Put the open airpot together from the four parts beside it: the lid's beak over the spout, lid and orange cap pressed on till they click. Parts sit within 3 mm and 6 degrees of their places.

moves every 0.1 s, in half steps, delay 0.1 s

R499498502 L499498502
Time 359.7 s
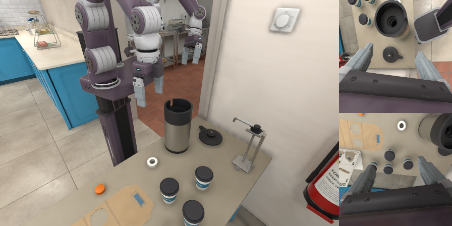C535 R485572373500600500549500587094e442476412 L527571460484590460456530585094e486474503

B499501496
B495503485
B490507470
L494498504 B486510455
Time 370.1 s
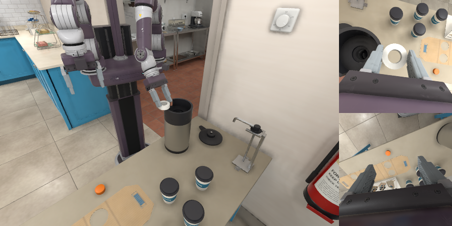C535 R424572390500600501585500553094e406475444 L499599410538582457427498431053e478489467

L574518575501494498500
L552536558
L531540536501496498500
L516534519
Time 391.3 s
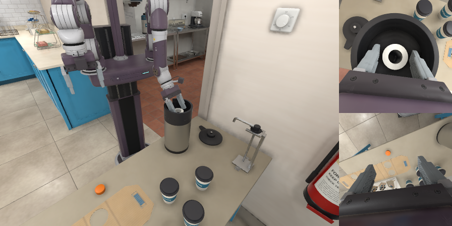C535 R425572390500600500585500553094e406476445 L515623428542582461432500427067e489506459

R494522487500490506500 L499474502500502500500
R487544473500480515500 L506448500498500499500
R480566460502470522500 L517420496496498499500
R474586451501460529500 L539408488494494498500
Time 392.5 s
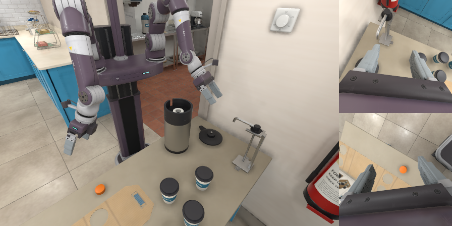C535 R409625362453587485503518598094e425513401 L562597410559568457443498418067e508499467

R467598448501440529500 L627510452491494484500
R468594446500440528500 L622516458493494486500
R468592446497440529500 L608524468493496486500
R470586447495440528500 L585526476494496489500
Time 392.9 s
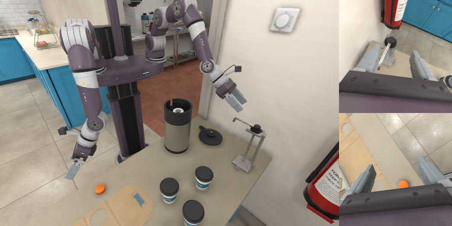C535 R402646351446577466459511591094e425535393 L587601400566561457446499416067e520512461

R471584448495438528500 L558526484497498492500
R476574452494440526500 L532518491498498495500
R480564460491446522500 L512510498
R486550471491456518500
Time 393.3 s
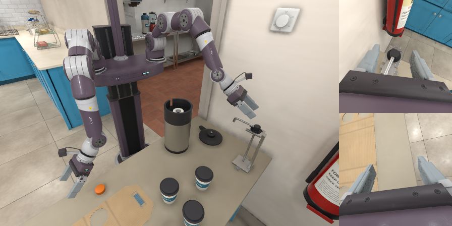C535 R397660341450568446429503570094e422552391 L595605398569558457447500415067e525519459

R492536482493466512500
R497520490494478509500
R499508497
hold
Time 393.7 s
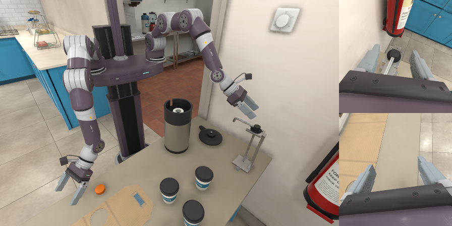C535 R396668338457562434416499554094e417564392 L595605398569557457447500415067e525520459

hold
hold
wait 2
R499496504 L497498503
hold
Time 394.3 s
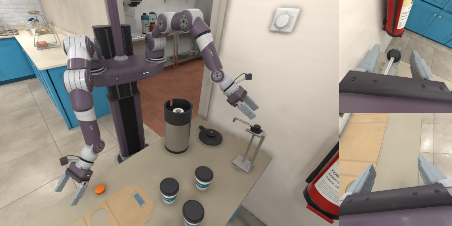C535 R396667338458562434415499553094e417564392 L595605398569558457447500415067e525520459

R497496503
hold
hold
L504510500500500500495
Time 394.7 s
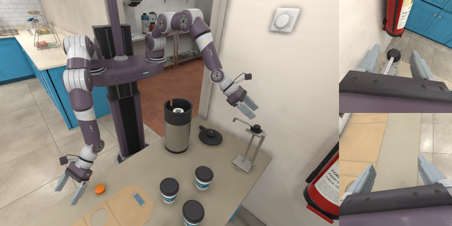C535 R395667338458562434415499553094e417564392 L595605398569558457447500415067e525520459

L509522493
L516536487
L522542483
L523544486
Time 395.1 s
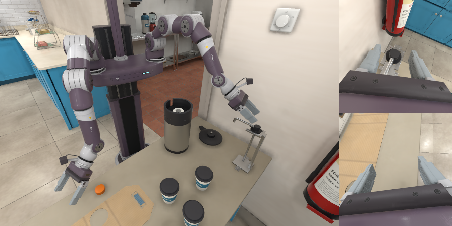C535 R395667338458562434415499553094e417564392 L598612395569558457447500415062e527528456

L520540487
L514530493
R499498502 L507522499
L504510501
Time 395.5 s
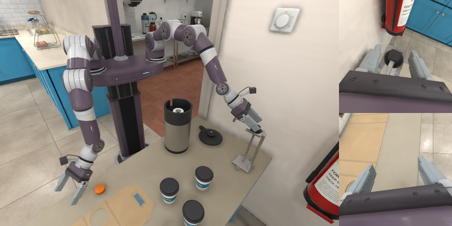C535 R395667338458562434415499553094e417564392 L602619393569558457447500415062e529536455

hold
hold
hold
L499498502498500499460
L499498502498500499460
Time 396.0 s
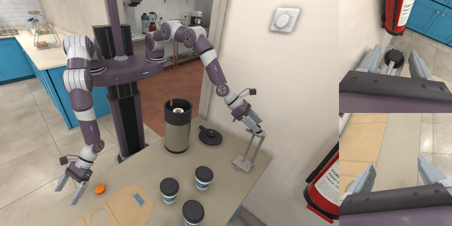C535 R395667338458562434415499553094e417564392 L602620393569557457447500415061e530537455

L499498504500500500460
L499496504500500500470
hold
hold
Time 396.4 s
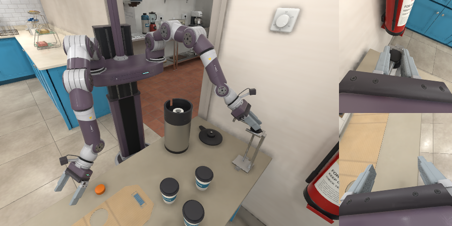C535 R395667338458562434415499553094e417564392 L602620393569557456447500415027e530537455

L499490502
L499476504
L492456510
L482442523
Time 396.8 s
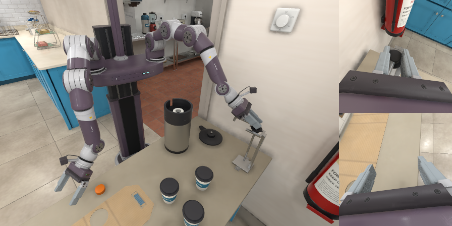C535 R395667338458562434415499553094e417564392 L602616393570557456447500415028e529533456

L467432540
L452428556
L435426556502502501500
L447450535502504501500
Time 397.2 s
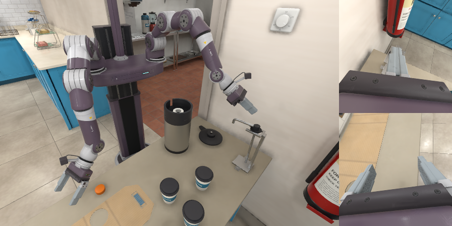C535 R395667338458562434415499553094e417564392 L592601402569557456446500416000e522515462

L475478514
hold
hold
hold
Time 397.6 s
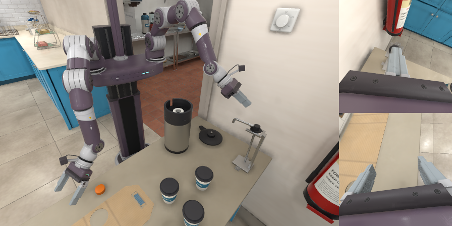C535 R395667338458562434415499553094e417564392 L589599403569557455445500416000e521512464

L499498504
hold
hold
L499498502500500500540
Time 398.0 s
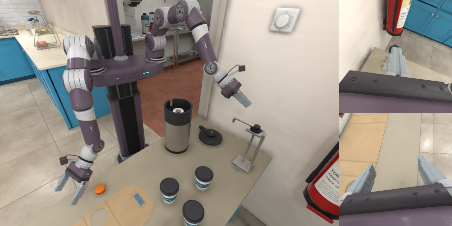C535 R395667338458562434415500553094e417564392 L589599404569557455445500416000e521512464

L499498502500500500540
L499498502500500500540
L499498504500500500523
hold
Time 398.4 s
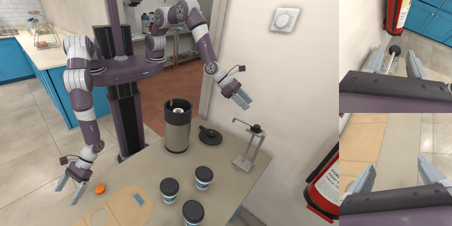C535 R395667338458562434415499553094e417564392 L589599403569557455445500416061e521511464

hold
L503502499
L509512493
L517526485500498500500
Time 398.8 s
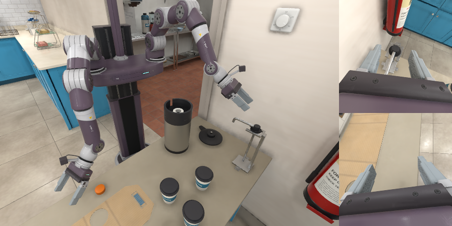C535 R395667338458562434415500553094e417564392 L590600403569557455445500416062e521513463

L524538477500496500500
L531548471500494500500
L536554469498492499500
L537556472498492499500
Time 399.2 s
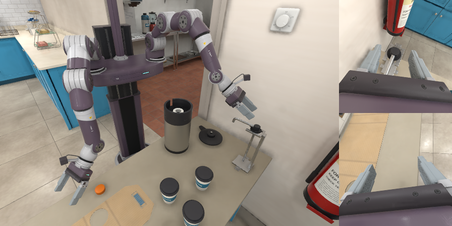C535 R395667338458562434415499553094e417564392 L596610397570558458449500414062e525524457

L532550478498492499500
L525540486498492499500
L516530493500492500500
L507518499500494500500
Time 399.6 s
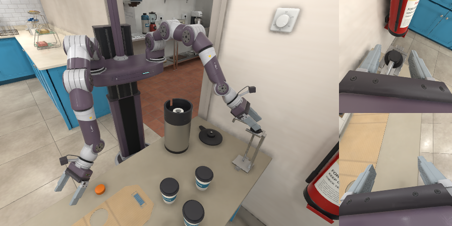C535 R395667338458562434415499553094e417564392 L602618393572558462453500412062e528534454

L501506503
L499500504
hold
hold
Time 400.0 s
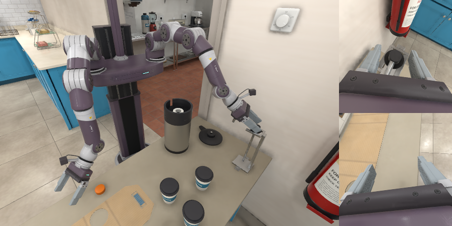C535 R395667338458562434415499553094e417564392 L602620393573558463455500411062e528537453

L499498502500500500460
L499498502500500500460
L499498502500500500460
L500498504498500499490
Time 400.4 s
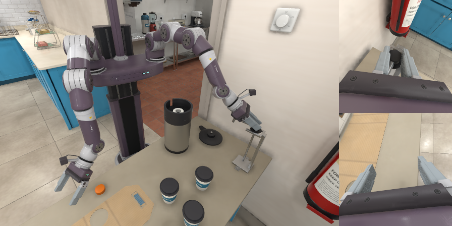C535 R395667338458562434415499553094e417564392 L602620393573558463455500411027e528538453

L499490504498500499490
L499476504500500500490
L494458509
L482444523
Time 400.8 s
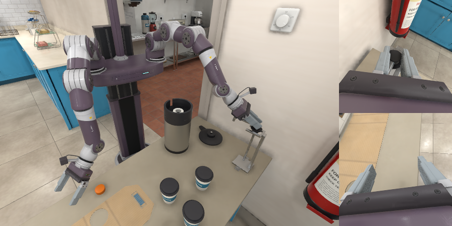C535 R395667338458562434415499553094e417564392 L602617393573557463455500411027e528536453

L467432539
L452426554
L436424556500502500500
L418424545500508500500
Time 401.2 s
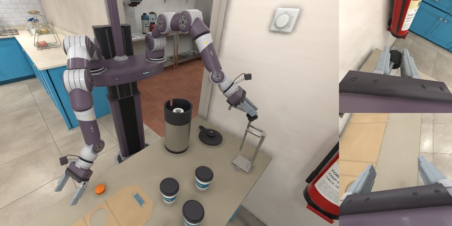C535 R395667338458562434415499553094e417564392 L593601402573557462454499411027e521516460

L403426526502512501500
L396430508502512501500
L395432494502512501500
L391434487502514501500
